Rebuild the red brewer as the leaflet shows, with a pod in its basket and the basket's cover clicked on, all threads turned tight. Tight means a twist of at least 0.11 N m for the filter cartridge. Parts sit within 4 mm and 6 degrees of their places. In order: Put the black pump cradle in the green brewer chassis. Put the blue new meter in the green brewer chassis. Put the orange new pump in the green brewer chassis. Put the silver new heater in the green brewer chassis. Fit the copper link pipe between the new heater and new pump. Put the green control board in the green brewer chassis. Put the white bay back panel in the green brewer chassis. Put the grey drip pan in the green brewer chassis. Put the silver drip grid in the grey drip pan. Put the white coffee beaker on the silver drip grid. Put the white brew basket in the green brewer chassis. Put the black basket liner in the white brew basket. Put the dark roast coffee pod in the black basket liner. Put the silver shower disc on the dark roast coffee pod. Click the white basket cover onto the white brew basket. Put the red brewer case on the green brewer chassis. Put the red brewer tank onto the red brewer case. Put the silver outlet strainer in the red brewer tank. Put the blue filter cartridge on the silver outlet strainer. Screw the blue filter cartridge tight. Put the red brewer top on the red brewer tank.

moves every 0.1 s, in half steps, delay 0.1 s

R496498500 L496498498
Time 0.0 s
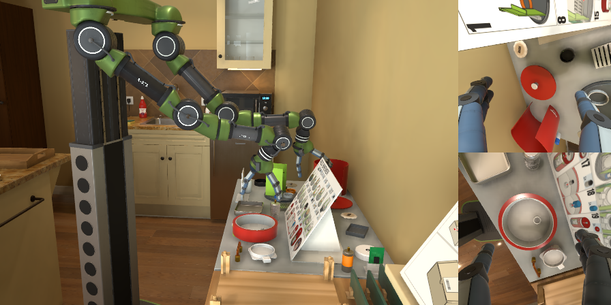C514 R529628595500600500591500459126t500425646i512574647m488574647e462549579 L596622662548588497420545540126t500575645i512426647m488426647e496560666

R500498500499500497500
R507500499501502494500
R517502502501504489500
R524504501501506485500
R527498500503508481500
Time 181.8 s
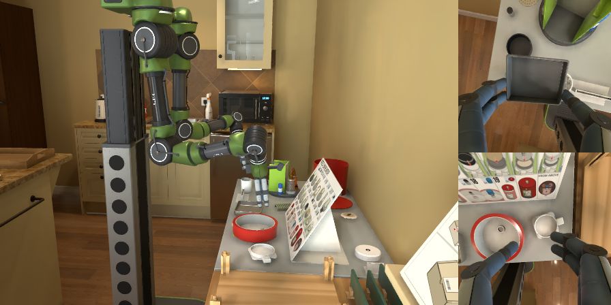C514 R528623565513599497493498400051t500465645i512533646m488534647e442582584 L521635735523597510503509400081t500549645i512451647m488451647e441582693

R503554445505488503500 L539498493499516502500
R507574425507486504500 L556502488500522500500
R507590411504484504500 L568510485502526501500
R505596406505482507500 L573524483501532503500
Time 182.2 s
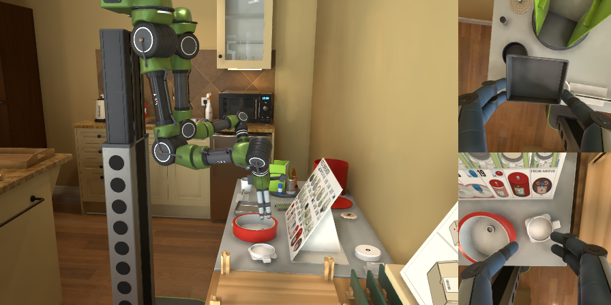C514 R529632556512599501499501400051t500465645i512533646m488534647e447581581 L527635734522597507493509401081t500549645i512451647m488451647e445582696

R504600412505478512500 L571550484497536510500
R505596424508476515500 L563578487494536517500
R504580448510478516500 L545598491491532522500
R502558470511482514500 L527602496491526522500
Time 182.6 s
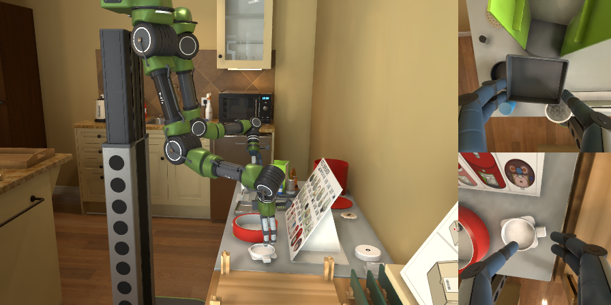C514 R530649542504600507512506401051t500465645i512533646m488534647e459578571 L539645731517599502473506404081t500549645i512451647m488451647e458581704

R499532488 L510582498493516514500
L500556500
R494502499499498502500 L496530500
hold
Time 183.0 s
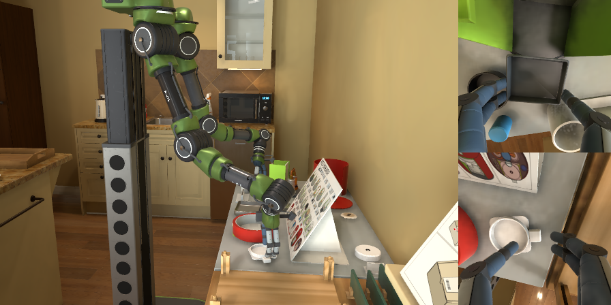C514 R531654539499599511517511402051t500465645i512533646m488534647e467573564 L542658731508600497464500407081t500549645i512451647m488451647e470579710

L496502500500500500500
hold
hold
L500500500
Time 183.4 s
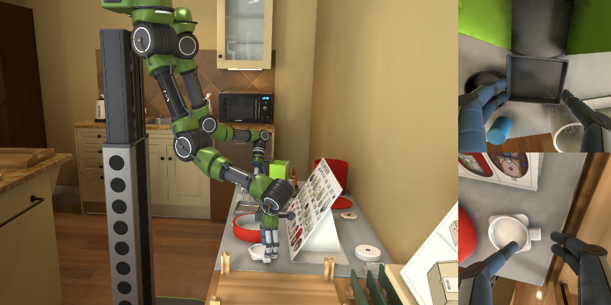C514 R530655539498599510518510402051t500465645i512533646m488534647e468573564 L541659731508600497464500407081t500549645i512451647m488451647e470578710

R499498502
hold
hold
hold
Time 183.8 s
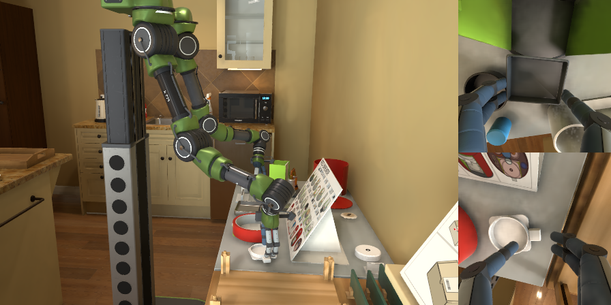C514 R531654539498599510518510402051t500465645i512533646m488534647e468573564 L541659731508600497464500407081t500549645i512451647m488451647e470578710

hold
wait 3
L499500497501500498500
L504502496
L510502494
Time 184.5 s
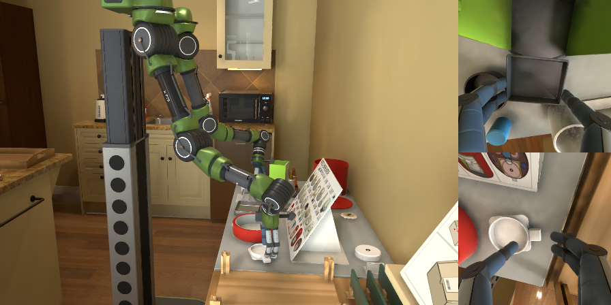C514 R531654539498599510518510402051t500465645i512533646m488534647e468573564 L541659731509600497464500407081t500549645i512451647m488451647e470578710

L520502492
L529500488
R499498502 L536500487
L537500485
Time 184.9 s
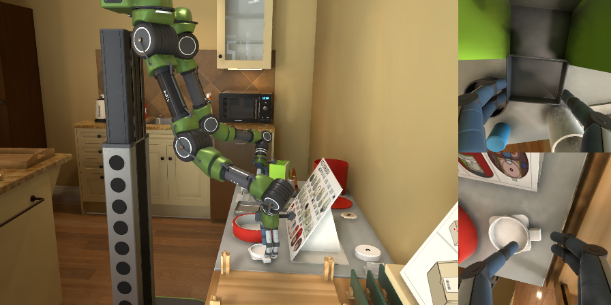C514 R530655539498599510518510402051t500465645i512533646m488534647e468573564 L545660729509600497464501407081t500549645i512451647m488451646e472578710

L530502489
L522502491
L512504495499502497500
L504504497
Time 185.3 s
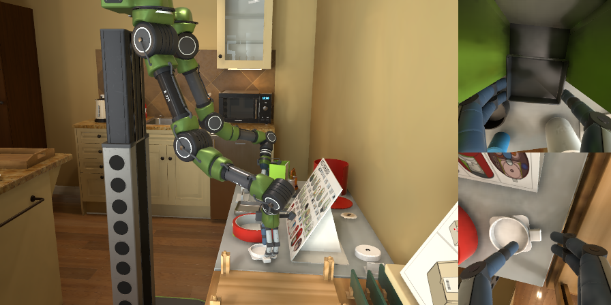C514 R531654539498599510518510402051t500465645i512533646m488534647e468573564 L550661727509600497464500407081t500549645i512451647m488451646e477576711

hold
L497500501500500500500
hold
hold
hold
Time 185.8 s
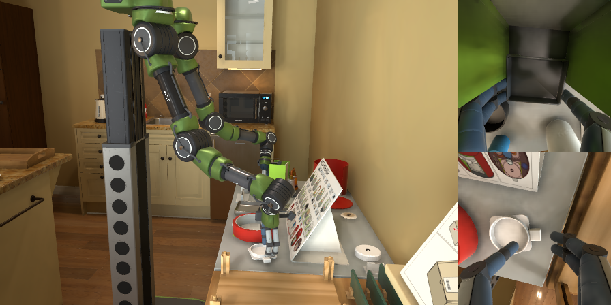C514 R531654539498599510518510402051t500465645i512533646m488534647e468573564 L551661727509600497463501407081t500549645i512451647m488451646e478576712

Lt500486500i500511500m500511500
L498496499t500495500i500504500m500504500
L498494499t500501500i500499500m500499500
L498492499t500502500i500498500m500498500
L498484499t500503500i500497500m500497500
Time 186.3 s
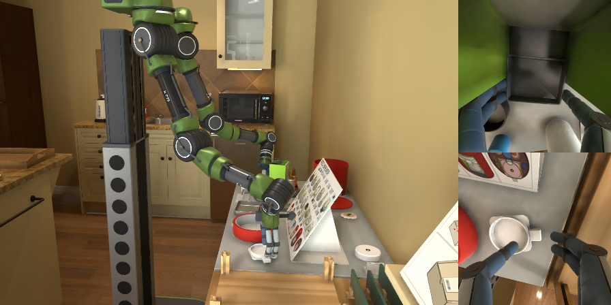C514 R531654539498599510518510402051t500465645i512533646m488534647e468573564 L551661727509600497463501407085t500551645i512449647m488449646e478576711

L498472499t500504500i500496500m500496500
L496444498t500505500i500496500m500496500
L491422491500498500500t500503500
L479416471501492498500i500499500m500499500
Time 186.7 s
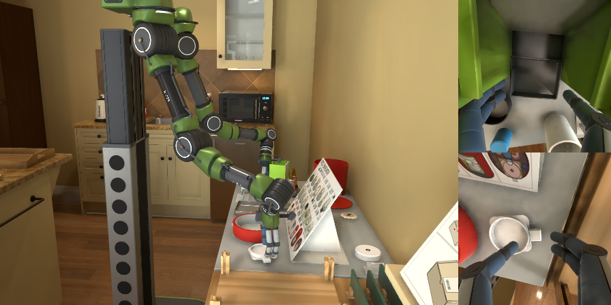C514 R531654540498599510518510402051t500465645i512533646m488534647e468573564 L551655727509600497463501407093t500556645i512446647m488446646e476576711

L465428449503486499500
L452454422501482503500
L446474403499480506500
L451490390498480508500
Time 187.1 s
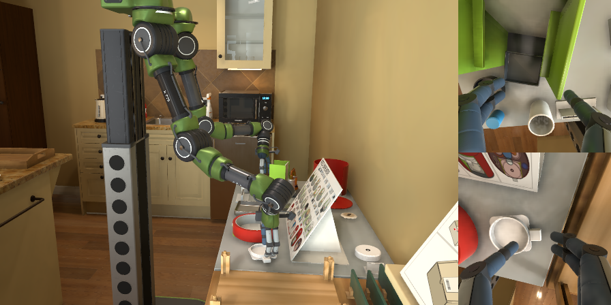C514 R531654539498599510518510402051t500465645i512533646m488534647e468573564 L545644718510600499471502404094t500556645i512445647m488445646e467580705

L461496386499478506500
L482500385499476506500
L500500386499476506500
L525500385498476504500
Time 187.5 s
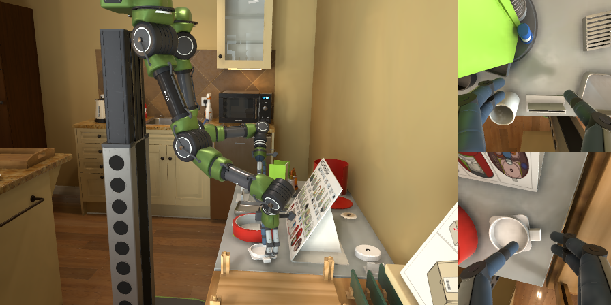C514 R531654539498599510518510402051t500465645i512533646m488534647e468573564 L540643699505600500483501401094t500556645i512445647m488445646e456582699

L544502386498476504500
L563508389498476504500
L576520390498478504500
L585538399498480504500
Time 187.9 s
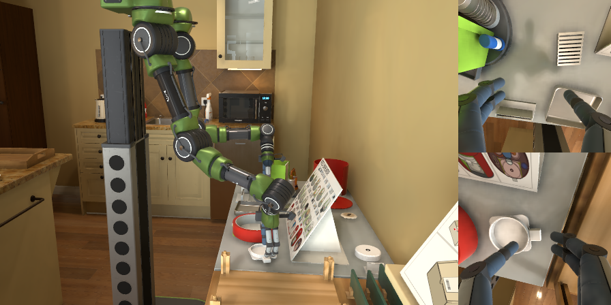C514 R531654539498599510518510402051t500465645i512533646m488534647e468573564 L547644680502600501497501400094t500556645i512445647m488445646e459582697

L584554410498482504500
L570558428497484501500
L553550448498488499500
L531532471
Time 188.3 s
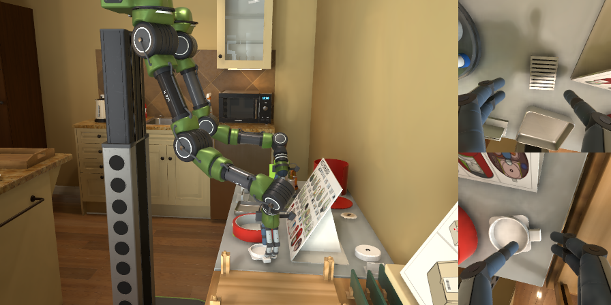C514 R531655539498599510518510402051t500465645i512533646m488534647e468573564 L560653665499600501507501400094t500556645i512445647m488445646e474578694

hold
hold
hold
hold
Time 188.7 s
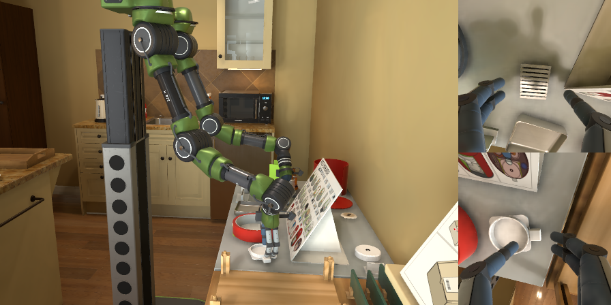C514 R531654539498599510518510402051t500465645i512533646m488534647e467573564 L563656662500600500509500400094t500556645i512445647m488445646e479576692

hold
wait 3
L498498504
hold
hold
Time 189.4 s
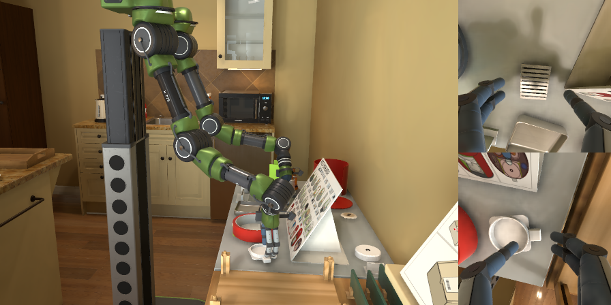C514 R531654539498599510518510402051t500465645i512533646m488534647e468573564 L563656663500600500509500400094t500556645i512445647m488445646e479576692

L499500502
hold
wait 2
L499502502t500491500i500508500m500509500
L499506502500498500500t500495500i500503500m500503500
